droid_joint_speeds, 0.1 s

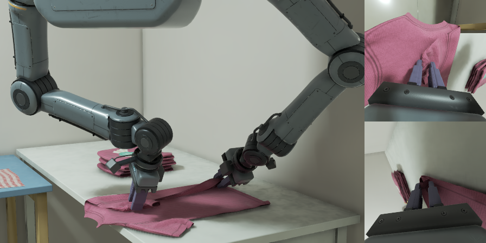R joints 35 42 -96 87 12 -6 -39, 447 -92 28, 54 62 -57, -38 -43 -82, 20. L joints 20 18 -102 102 0 -107 47, 163 50 30, 32 38 -87, 70 53 49, 20. Torso joints 549. Base. Camera -1094 -524 437, 93 33 -15, 34 -94 0

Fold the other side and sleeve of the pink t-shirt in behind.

[0.03, 0.09, -0.01, 0.13, -0.11, -0.12, 0.02, 0.79, -0.13, 0.04, 0.18, 0.05, 0.01, 0.12, -0.16, 0.79, 0.000, 0.000, 0.000, 0.00]
